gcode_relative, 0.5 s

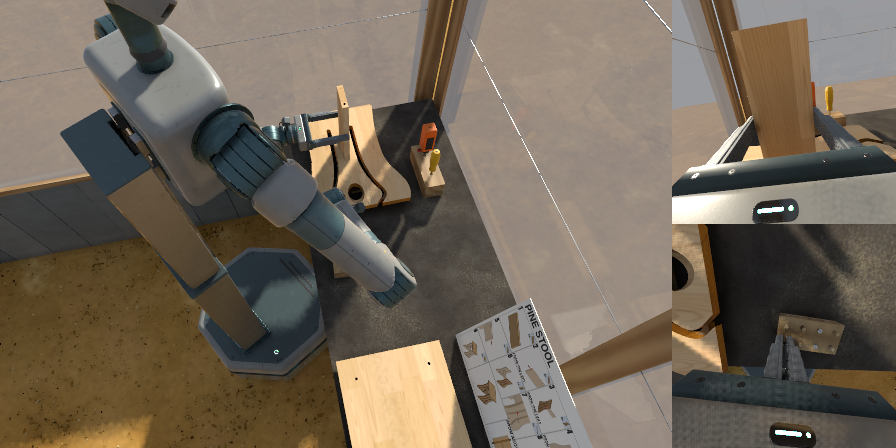R 283 -189 759, 0 0 -100, -60 -80 -1, 6. L 563 85 896, 87 -50 0, -50 -87 0, 100. Base. Camera -110 -730 2099, 29 39 -88, 75 -66 -5

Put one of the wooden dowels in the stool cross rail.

T1 G91 G1 X0.8 Y0.3 Z11.9 A0.1 B-0.2 C0.3 S0.0
T2 G91 G1 X0.0 Y0.0 Z0.0 A0.0 B0.0 C0.0 S89.7
